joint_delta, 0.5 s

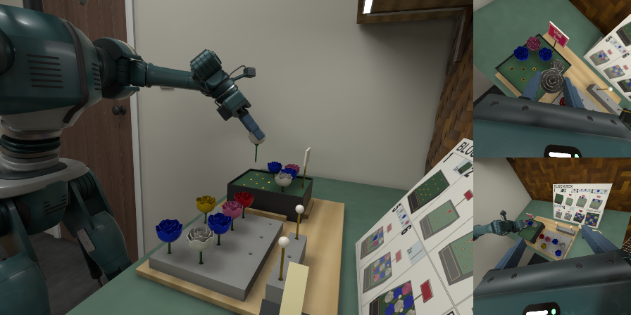R joints 67 63 -9 127 -85 88 30, 397 -232 492, 69 52 -50, 54 -83 -12, 110. L joints 84 38 -82 112 -133 100 96, 529 182 231, 58 28 -77, 47 -88 2, 42. Torso joints 414. Base. Camera 689 -475 322, -30 93 -23, 95 32 4

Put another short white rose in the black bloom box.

R498501501501500499500500 L477553490431481466514495 B500500500
